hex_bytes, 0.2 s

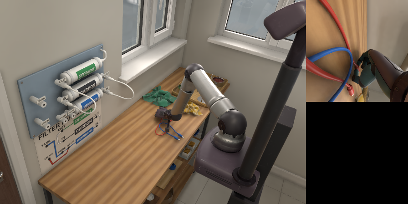R 166 1106 1428, 25 71 66, -93 0 36, 4, tips 17 31 107, 18 58 108, 6 43 74, -10 40 66, -21 39 59. Camera 1108, 5 57 82, 100 -9 0

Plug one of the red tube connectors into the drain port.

7FC800802800800800FE680783D7E88127B67E27FE8037E28008007ED7FE8007F3
